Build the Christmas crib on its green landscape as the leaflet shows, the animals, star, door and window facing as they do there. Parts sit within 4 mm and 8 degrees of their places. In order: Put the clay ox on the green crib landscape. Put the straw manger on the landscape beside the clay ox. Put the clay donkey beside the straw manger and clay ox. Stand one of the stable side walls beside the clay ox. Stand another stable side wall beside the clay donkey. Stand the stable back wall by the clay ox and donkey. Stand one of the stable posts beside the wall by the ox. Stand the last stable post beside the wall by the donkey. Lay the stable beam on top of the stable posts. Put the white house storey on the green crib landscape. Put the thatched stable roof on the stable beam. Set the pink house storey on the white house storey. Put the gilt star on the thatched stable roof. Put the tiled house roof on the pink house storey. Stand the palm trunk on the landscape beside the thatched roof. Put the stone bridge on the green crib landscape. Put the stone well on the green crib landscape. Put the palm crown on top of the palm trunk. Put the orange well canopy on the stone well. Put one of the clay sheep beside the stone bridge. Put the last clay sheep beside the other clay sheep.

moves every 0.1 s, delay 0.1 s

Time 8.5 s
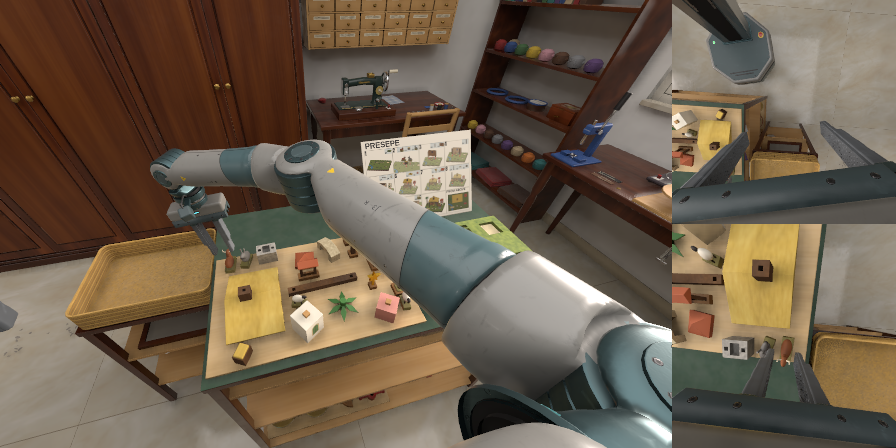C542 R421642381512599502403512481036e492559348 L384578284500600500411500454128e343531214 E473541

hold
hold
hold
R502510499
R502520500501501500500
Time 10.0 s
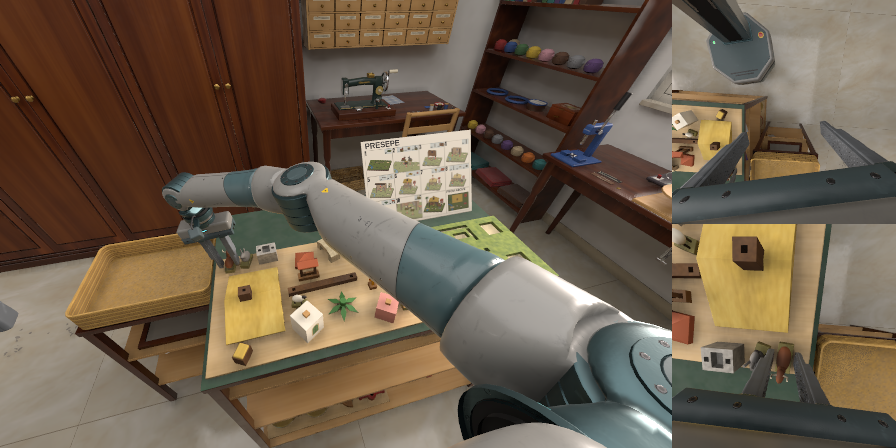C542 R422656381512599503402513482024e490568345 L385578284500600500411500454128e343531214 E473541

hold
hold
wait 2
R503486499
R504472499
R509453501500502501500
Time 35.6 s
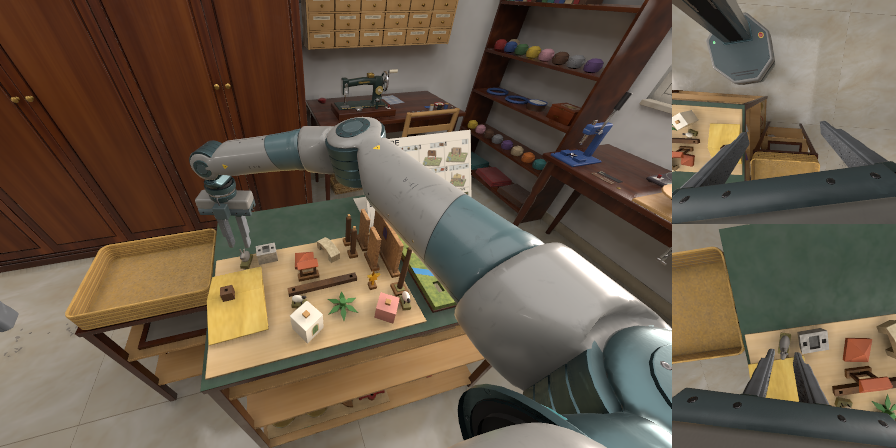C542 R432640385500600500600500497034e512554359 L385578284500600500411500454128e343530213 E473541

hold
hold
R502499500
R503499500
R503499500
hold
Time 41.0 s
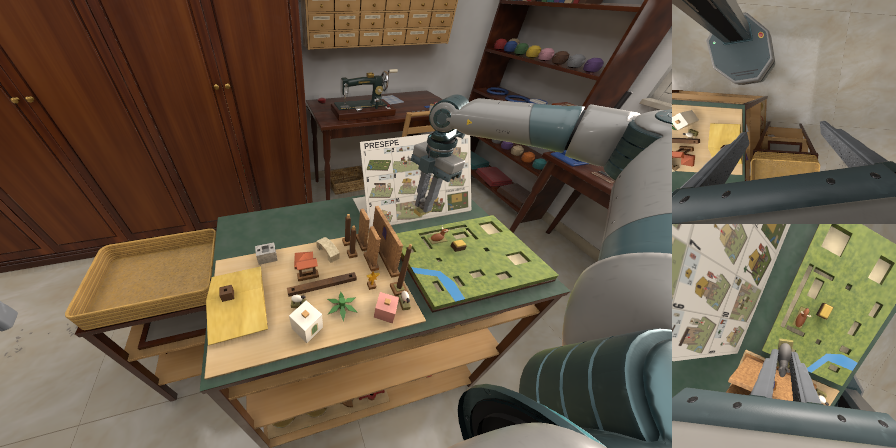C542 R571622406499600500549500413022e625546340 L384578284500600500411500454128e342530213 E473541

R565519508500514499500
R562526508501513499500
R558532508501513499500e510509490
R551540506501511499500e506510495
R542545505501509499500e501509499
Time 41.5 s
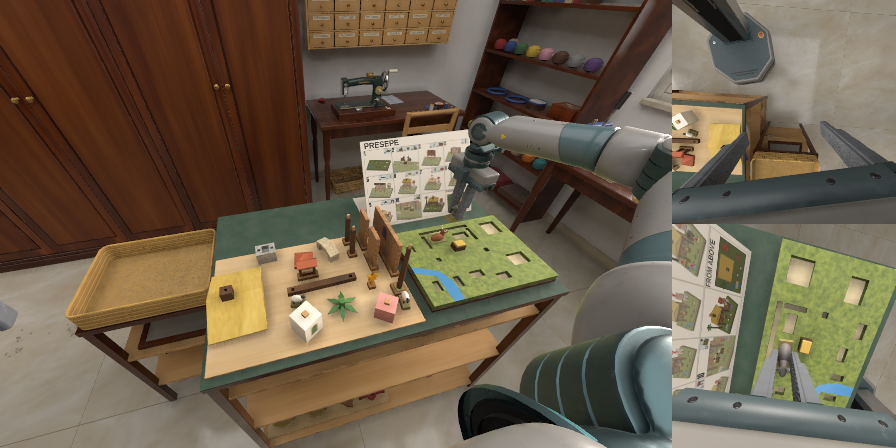C542 R597635410499600500531500405022e631551333 L384578284500600500411500454128e342530213 E473541

R529544503501506499500
R516536501
R506522500
hold
hold
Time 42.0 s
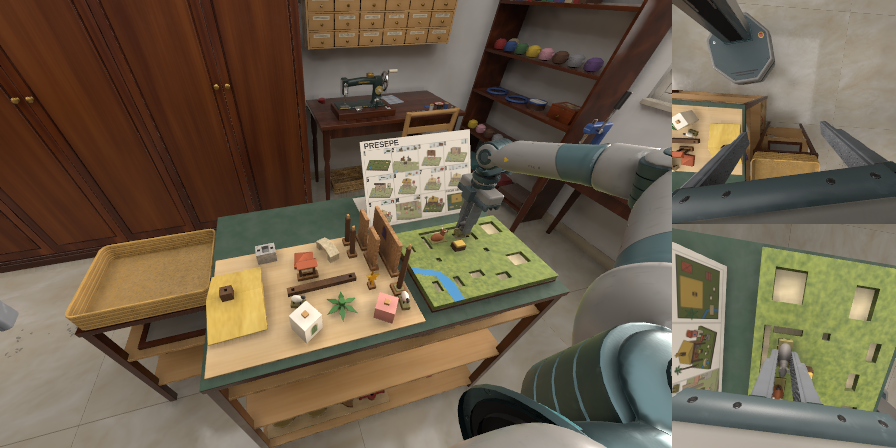C542 R605649411500600500526500403022e631554334 L384578284500600500411500454128e342530213 E473541

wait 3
R499498499
R498498499
hold
R498498498
hold
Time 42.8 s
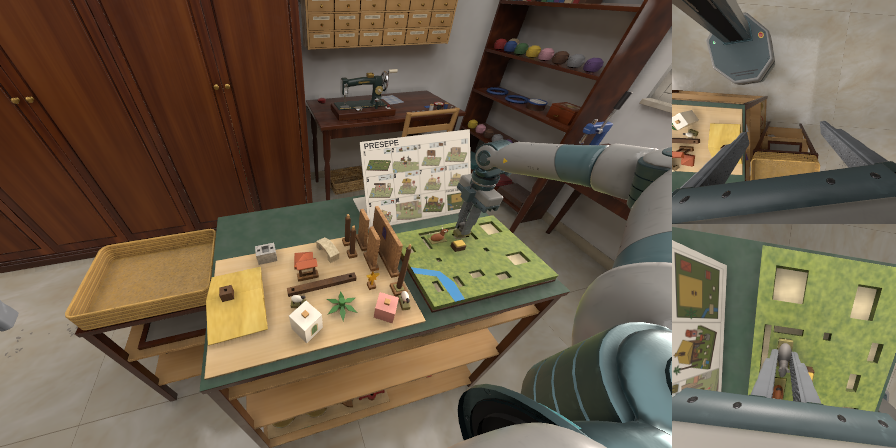C542 R604649411500600500526500403022e631554334 L384578284500600500411500454128e342530213 E473541

hold
R500498499
hold
R500499500
R499500499
R499501499
R499502499
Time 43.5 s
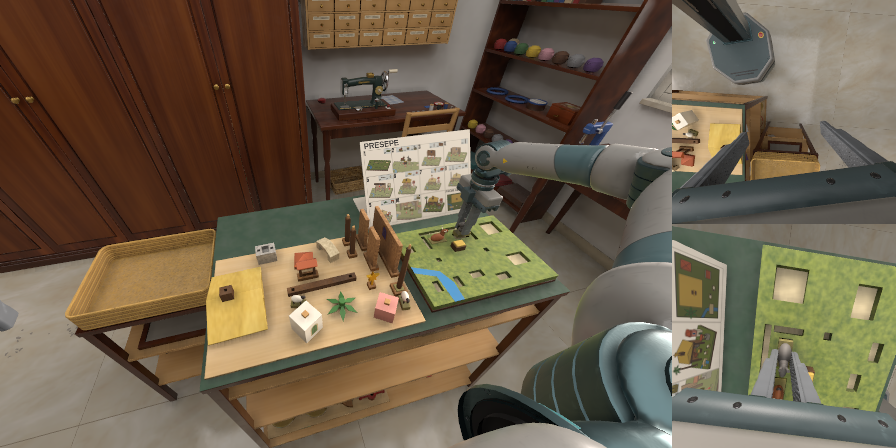C542 R604650411500600500526500403022e630554334 L384578284500600500411500454128e342530213 E473541

R500503499
R500504499
R500504499
R499505499
R499505498
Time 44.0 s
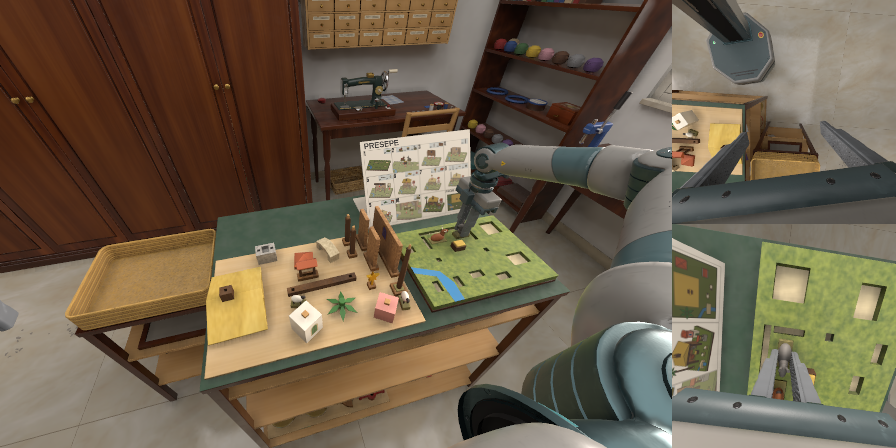C542 R604652411500600500526500403022e630555335 L384578284500600500411500454128e342530213 E473541

R500505498
hold
R500500499
hold
hold
R500499499500500500510
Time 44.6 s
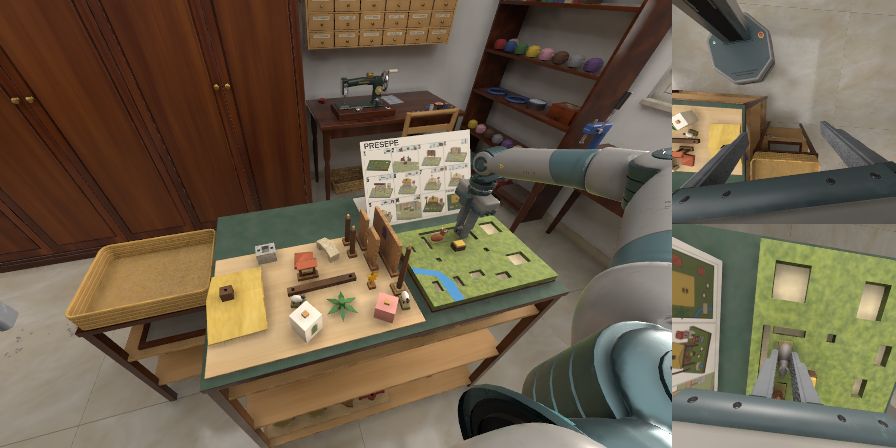C542 R604654411500600500526500403022e630555335 L384578284500600500411500454128e342530213 E473541

R500499499500500500509
hold
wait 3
R499486498
R498471498
R493454497500497500500
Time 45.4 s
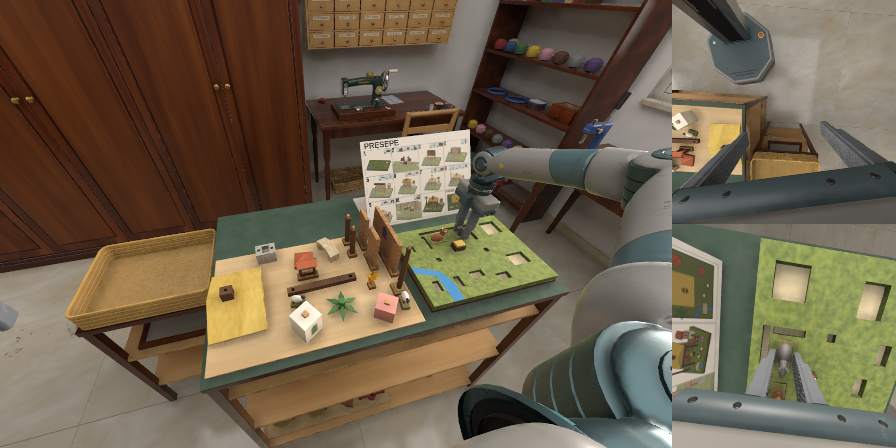C542 R604652411500600500526500403031e630555334 L384578284500600500411500454128e342530213 E473541

R487444495500493500495
R477441491500487500500
R469444489500482500500
R463454487499478500500e496487503
R461463486499476500500e493487507
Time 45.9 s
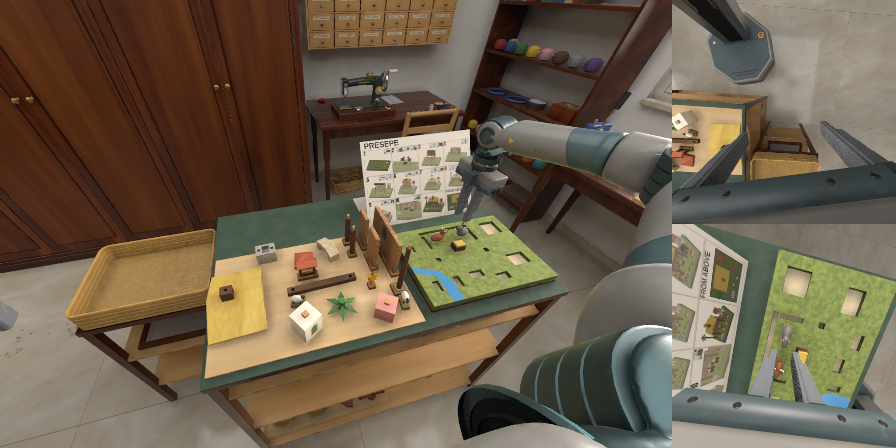C542 R596629409500600501541501409026e633550332 L384578284500600500411500454128e342530213 E473541

R460473486499476500500
R459480485499476500500
R459486485500476500500
R460491485500476500500
R460495485500476500500
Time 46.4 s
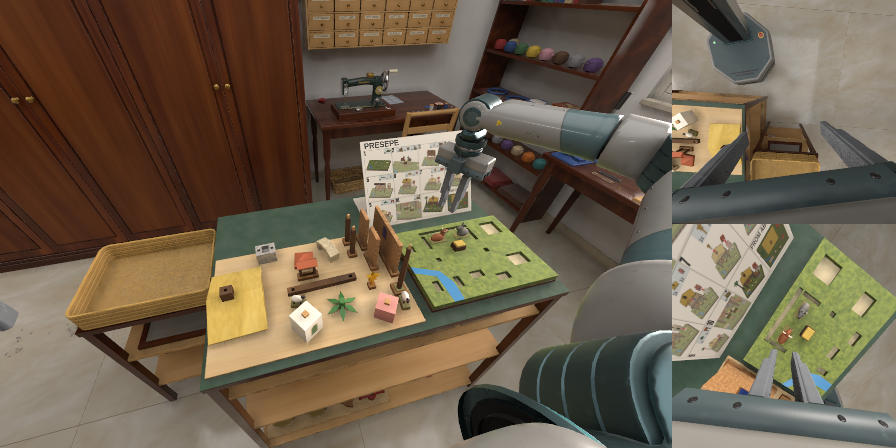C542 R579619403500600500571500430026e630547335 L384578284500600500411500454128e342530213 E473541

R460497486499477501500
R460499486499477501500
R460500486499476501500e483493515
R460500485500476500500
R459500485500476500500
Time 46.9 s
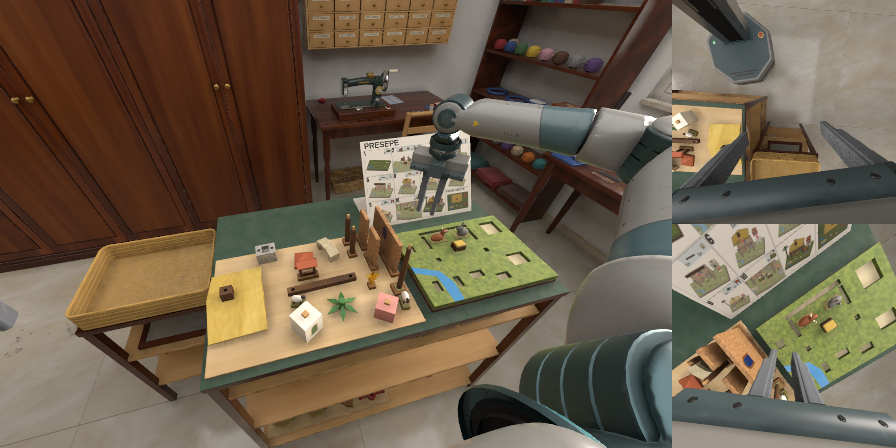C542 R561619397500600499592500460026e623544341 L384578284500600500411500454128e342530213 E473541

R459501486500476500500
R460502486500476501500
R460503486500476501500
R461504486500477501500
R461506486500477500500e473495518
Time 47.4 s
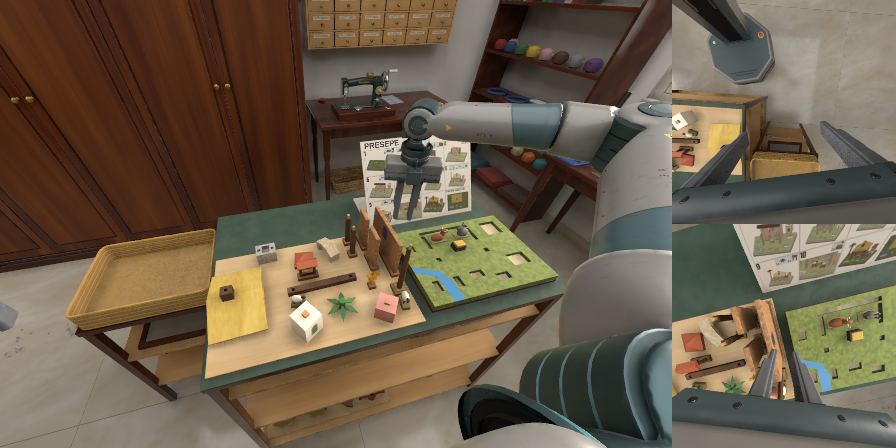C542 R543620391500600500600500495026e615543347 L384578284500600500411500454128e342530213 E473541

R462507486500478500500
R468509488500481500500
R476511491500486501500
R486508495500492501500
hold
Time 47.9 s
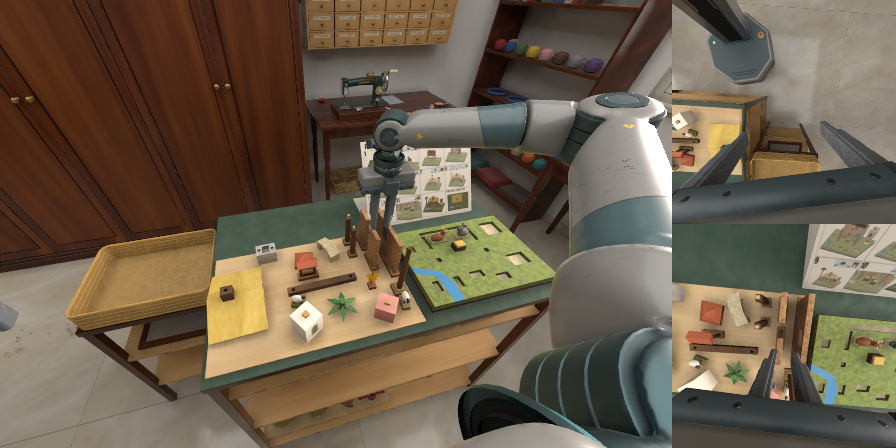C542 R530624387500600500597500524026e606543353 L384578284500600500411500454128e342530213 E473541

hold
hold
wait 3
R501500499
hold
hold
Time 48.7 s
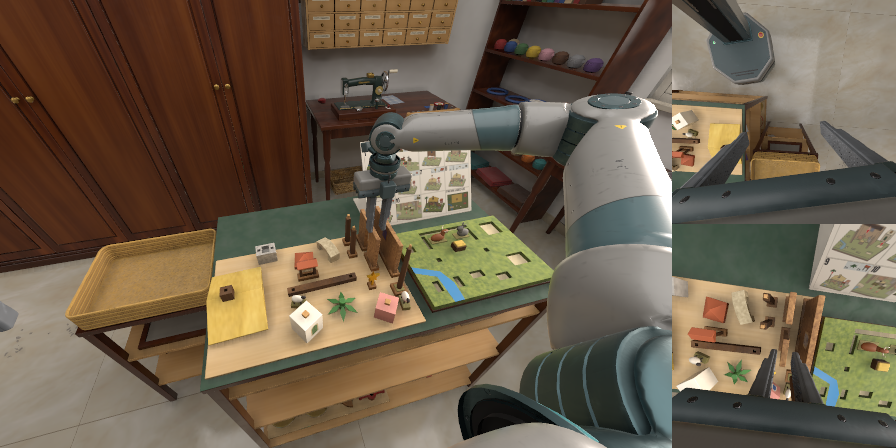C542 R529625386500600500597500525026e606543353 L384578284500600500411500454128e342530213 E473541

R501499499
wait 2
R500508499500499500500
R500517499
R501525499
R501526499
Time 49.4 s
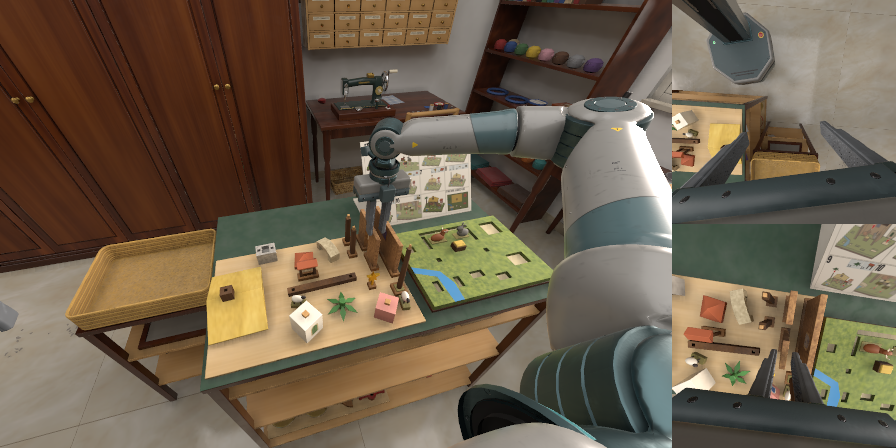C542 R529630386500600499597500526026e605545354 L384578284500600500411500454128e342530213 E473541

R501523499
R500518498
R500510499
hold
hold
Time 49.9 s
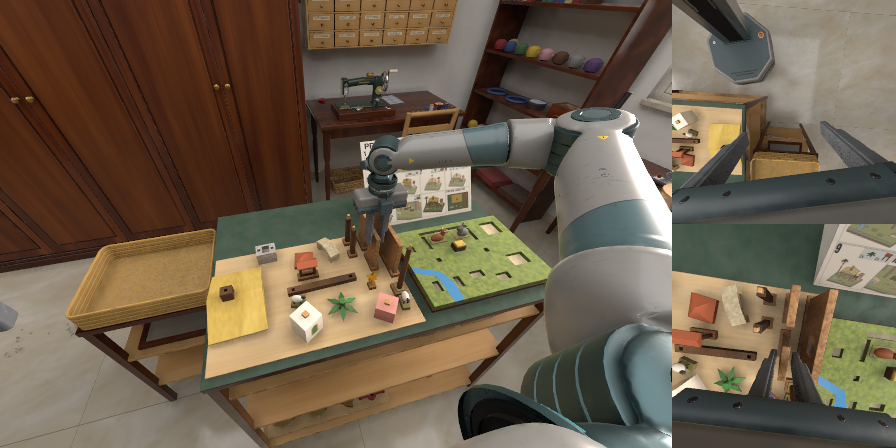C542 R529637386500600499597500526026e605548354 L384578284500600500411500454128e342530213 E473541

hold
R500499499500500500474
hold
hold
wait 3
R501488499
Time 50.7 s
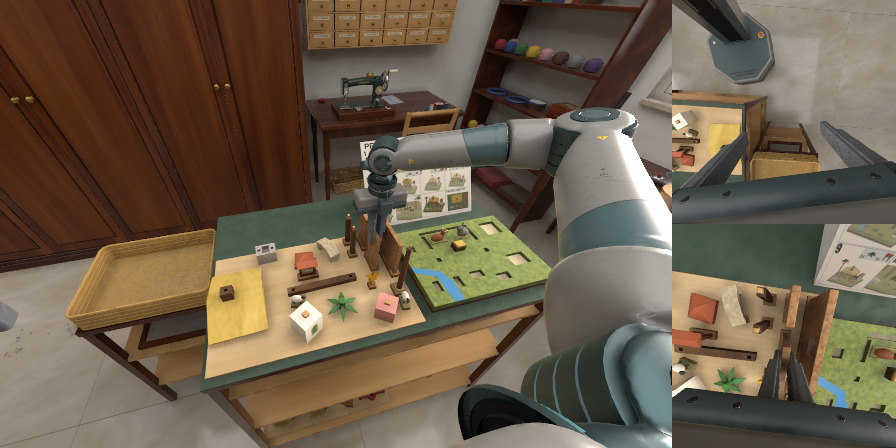C542 R529637386500600499597500526011e605548354 L384578284500600500411500454128e342530213 E473541

R501475499e500488499
R502458500e502481497
R504447500
R508440501
R513438502
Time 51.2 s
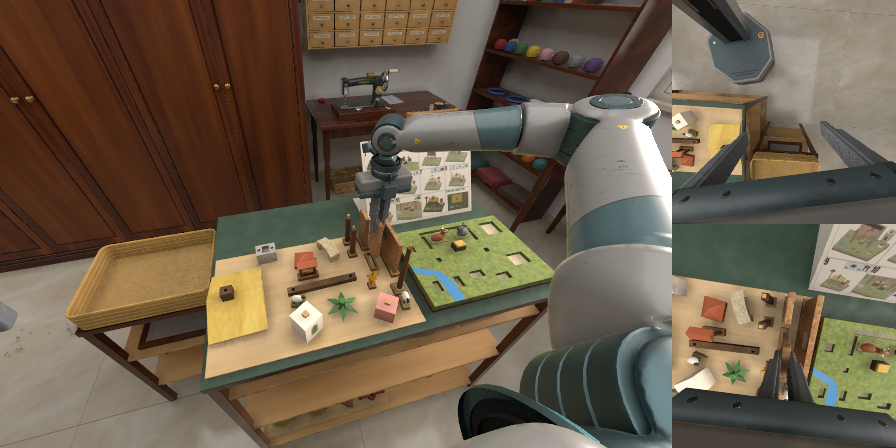C542 R530620387500600500597500526011e607541352 L384578284500600500411500454128e342530213 E473541

R520439505
R527444508
R539457512e518490486
R548473516e523496483
R556488519
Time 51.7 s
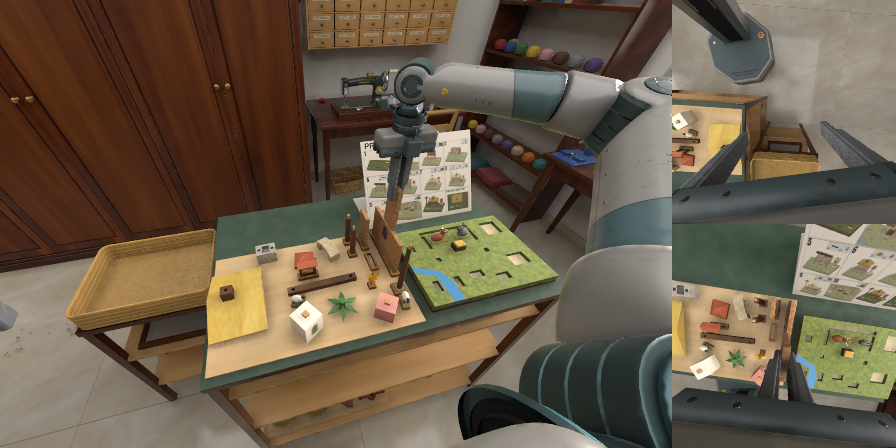C542 R543599391500600499597501526011e615536346 L384578284500600500411500454128e342530213 E473541

R559500519
R557514519
R553527517
R545539514
R537547512
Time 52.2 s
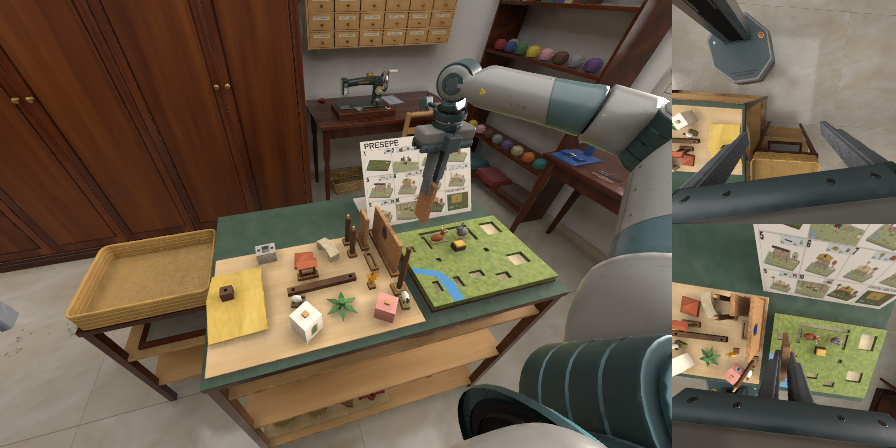C542 R566606400500600499597501526011e625542339 L384578284500600500411500454128e342530213 E473541

R528553508
R519554506e503512498
R512548503
R506536501
R502521499
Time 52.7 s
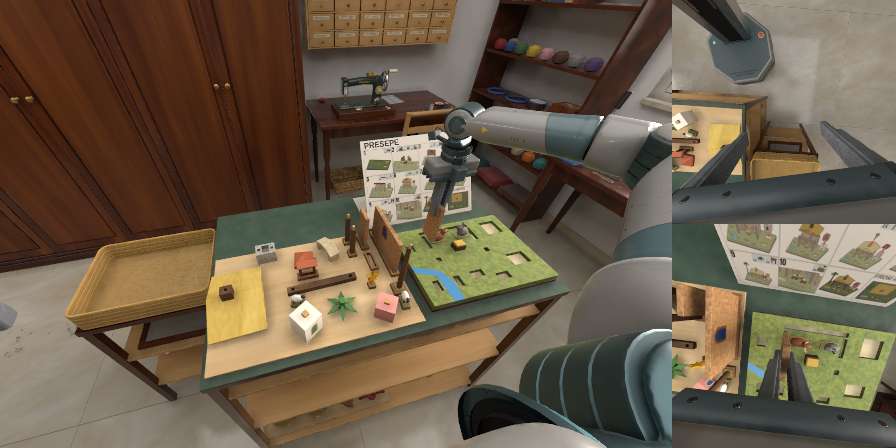C542 R575627403500600499597500526011e628548337 L384577284500600500411500454128e342530213 E473541

hold
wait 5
R499498499
hold
hold
hold
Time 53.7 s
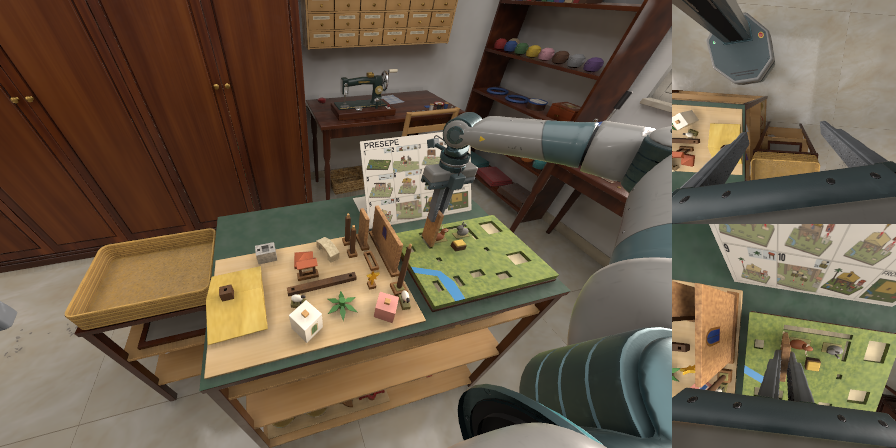C542 R575630403500600499597500526011e628548337 L384577284500600500411500454128e342530213 E473541

R500499498
hold
R500500498
R500502498
R500503499
R500504499
R499504499
R499504499
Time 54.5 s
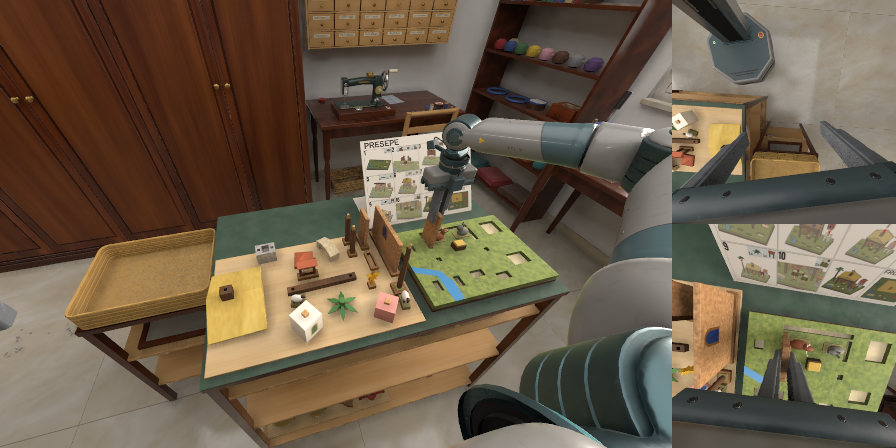C542 R575631402500600499597500526011e628549337 L384577284500600500411500454128e342530213 E473541

R500505499
R500505499
R500505499
R500503499
hold
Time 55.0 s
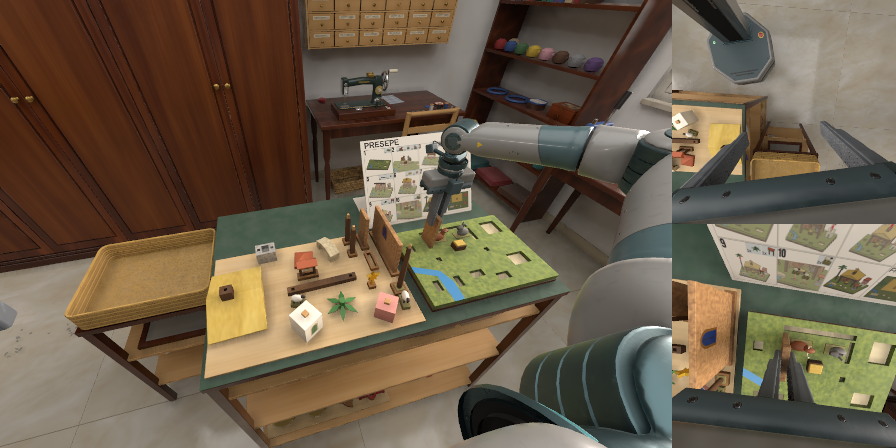C542 R575634402500600499597500526011e627549338 L384577284500600500411500454128e342530213 E473541

hold
hold
R500499499500500500510
R500499499500500500508
hold
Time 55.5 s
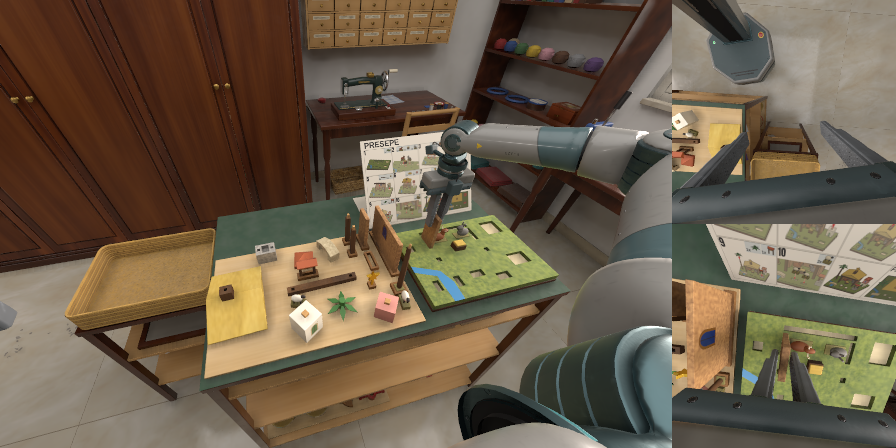C542 R575634402500600499597500526019e627549338 L384577284500600500411500454128e342530213 E473541

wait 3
R500488498
R499475498
R496459499
R489450500
R476448501
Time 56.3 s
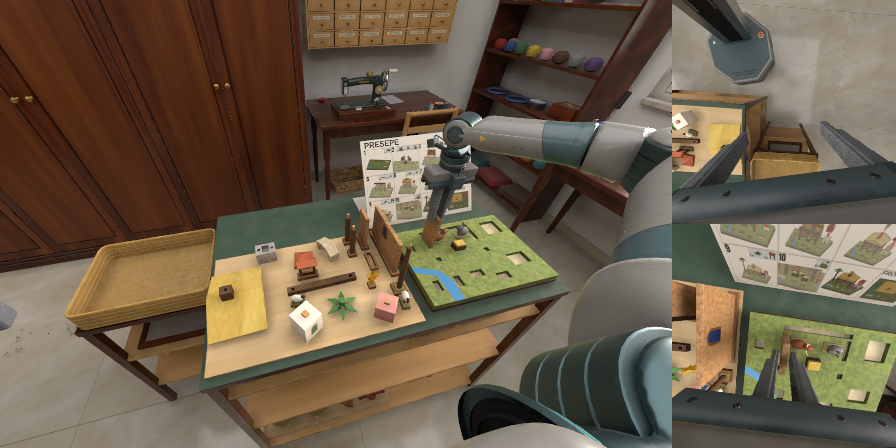C542 R574625402500600500597500526019e628547337 L384577284500600500411500454128e342530213 E473541

R462454502500500499507e477480519
R451464503e468477525
R443474503
R439485504
R437495504
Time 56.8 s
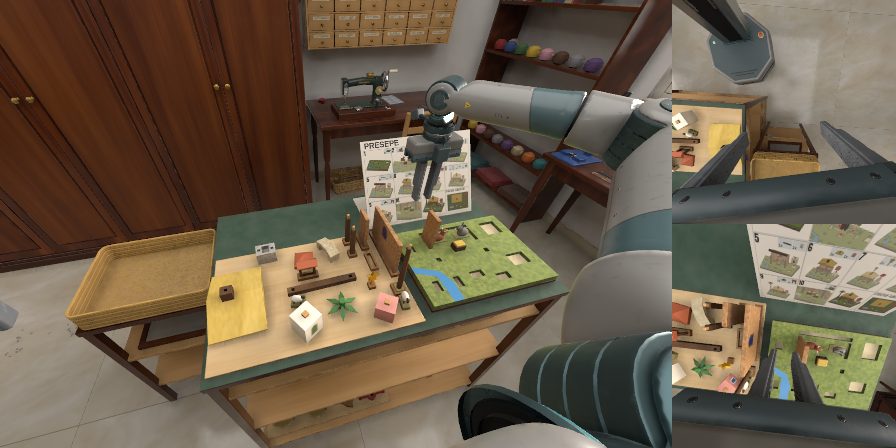C542 R556609404501600500597499526026e615539347 L384578284500600500411500454128e342530213 E473541

R438506504500500501500
R440514504
R446525503
R453533502
R468535501
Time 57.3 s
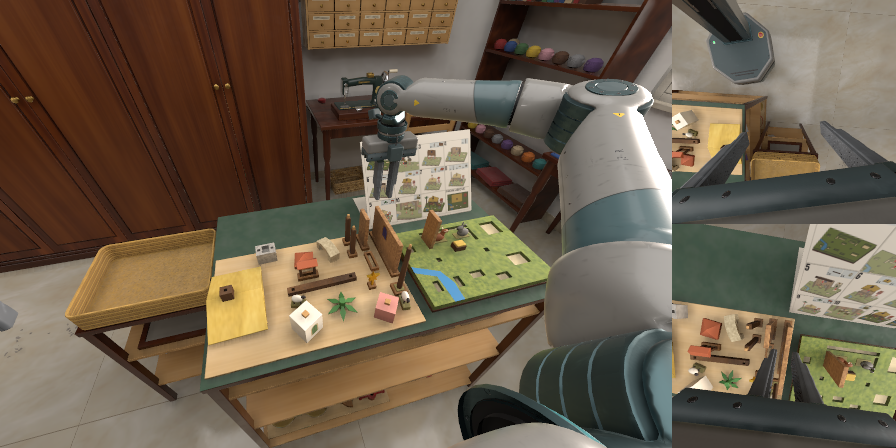C542 R530615406501600499597500526026e597540357 L384578284500600500411500454128e342530213 E473541

R482530500e482510509
R493519500
hold
hold
hold
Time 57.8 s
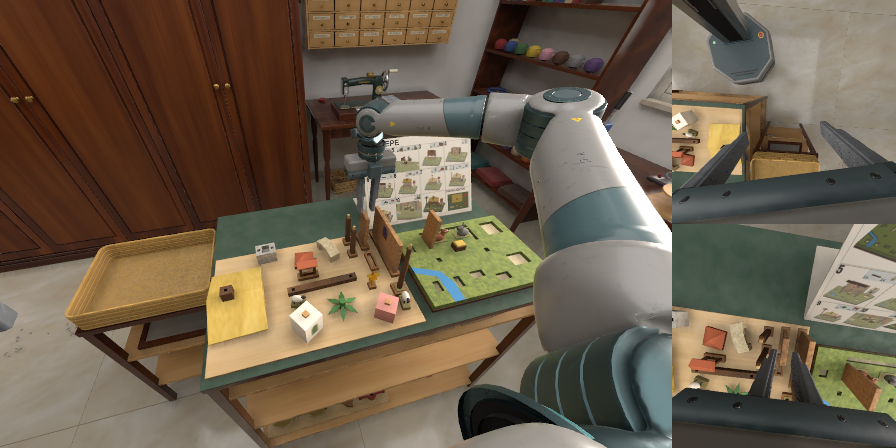C542 R523625406500600499597500526026e593542359 L384578284500600500411500454128e342530213 E473541

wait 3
R501499499
hold
hold
R501508499
R501517500500501500500
R502525500
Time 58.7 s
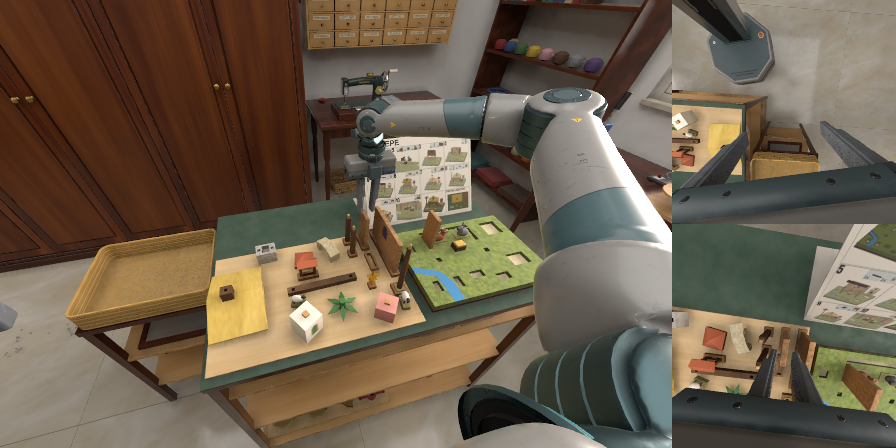C542 R523626407500600499597500526026e593543360 L384578284500600500411500454128e342530213 E473541

R501527499
R501523499
R500518499
R500510499
hold
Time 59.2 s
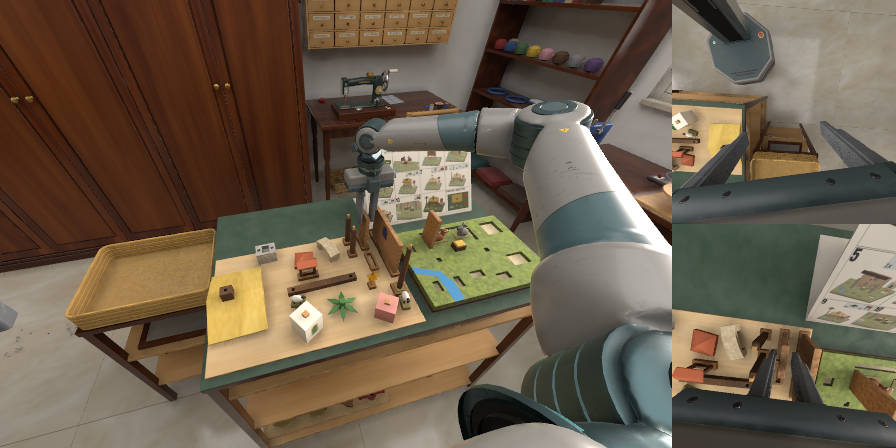C542 R524636407500600499597500525026e592548360 L384578284500600500411500454128e342530213 E473541

hold
hold
R500499499500500500474
hold
hold
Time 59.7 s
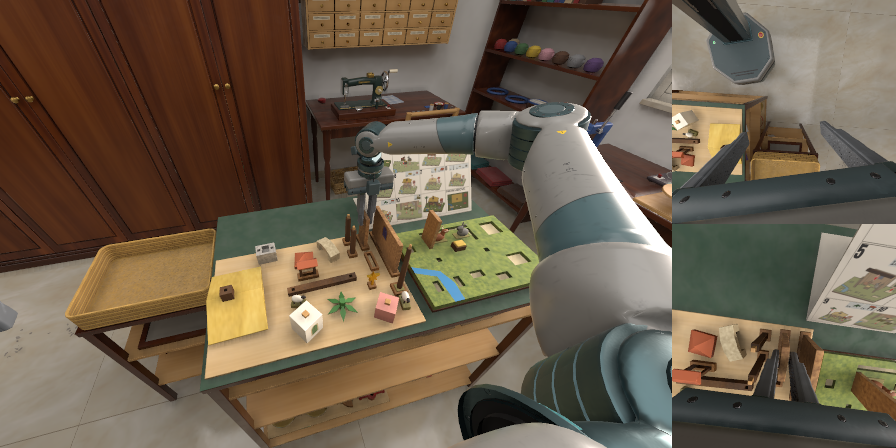C542 R523637407500600499597500525011e592548360 L384578284500600500411500454128e342530213 E473541

R501499499
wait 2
R501487499
R501474499
R503456499
R505445499e503474496
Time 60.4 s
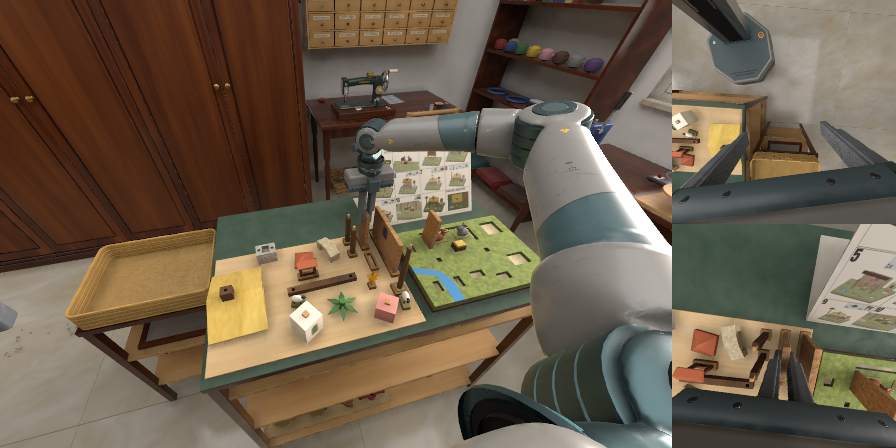C542 R524632407500600499597500525011e593545359 L384578284500600500411500454128e342530213 E473541

R509437500e506472494
R515435500
R524439500
R534446501
R547462502
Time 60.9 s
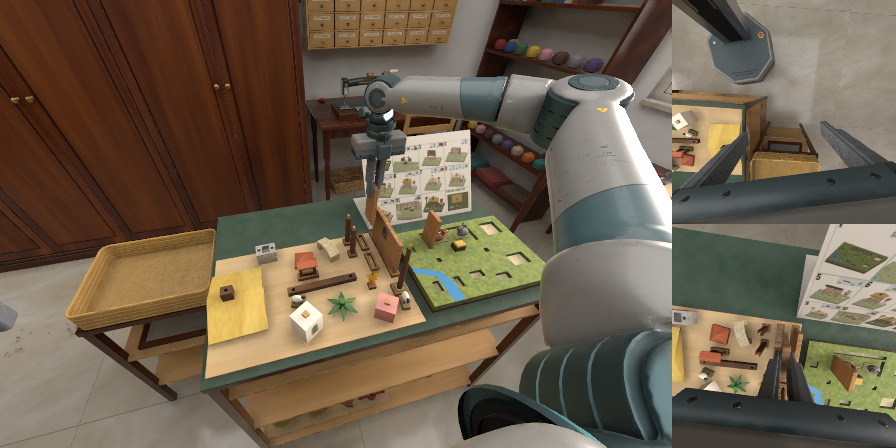C542 R530606407500600500597500525011e600535355 L384578284500600500411500454128e342530213 E473541

R558479502
R564492503
R567497503e534507480
R567499504e532506479
R567499503
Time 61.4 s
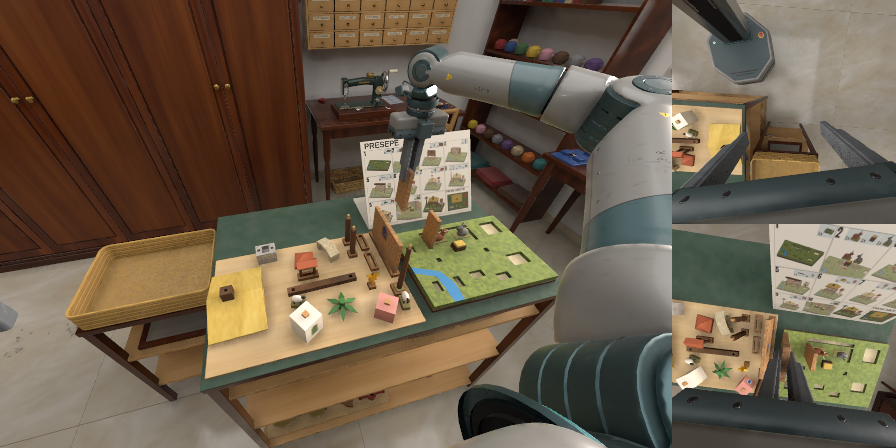C542 R555599409500600499597501525011e615537346 L384578284500600500411500454128e342530213 E473541

R567499503
R566500503
R566503503
R565508503
R563516503
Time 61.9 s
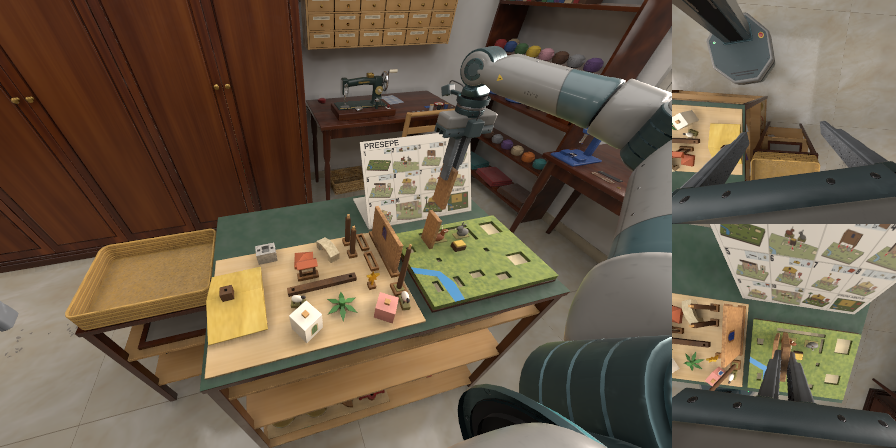C542 R584599411499600499597501525011e627542337 L384578284500600500411500454128e342530213 E473541

R561524503
R556533502
R550540502
R540548501
R530551500e503510497
